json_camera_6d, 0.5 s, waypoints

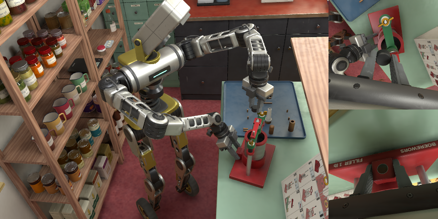R 334 197 1419, 60 74 31, 44 -63 64, 39. L 361 -9 1246, 11 75 65, 59 48 -65, 28. Base. Camera 2031, -11 -75 -65
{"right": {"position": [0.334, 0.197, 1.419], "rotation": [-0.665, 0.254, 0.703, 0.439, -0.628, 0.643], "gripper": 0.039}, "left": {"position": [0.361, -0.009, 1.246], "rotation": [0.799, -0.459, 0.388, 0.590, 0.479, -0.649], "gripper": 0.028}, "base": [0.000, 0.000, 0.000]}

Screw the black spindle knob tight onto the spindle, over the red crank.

{"right": {"position": [0.334, 0.197, 1.419], "rotation": [-0.665, 0.255, 0.702, 0.438, -0.629, 0.642], "gripper": 0.027}, "left": {"position": [0.362, -0.005, 1.203], "rotation": [0.356, -0.644, 0.677, 0.927, 0.152, -0.343], "gripper": 0.018}, "base": [0.000, 0.000, 0.000]}
